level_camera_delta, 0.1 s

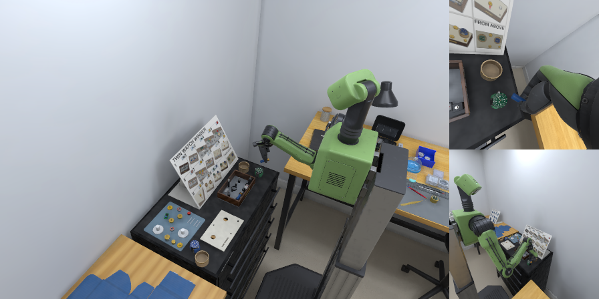R 235 1170 1274, 20 96 -21, -21 25 95, 2, tips 15 34 124, 16 57 126, 7 45 63, -10 44 55. Base. Camera 2147, 1 66 76, 100 -2 0

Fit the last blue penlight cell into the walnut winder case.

R481499478493485500498t502512497i502488495r500500500 B500500500
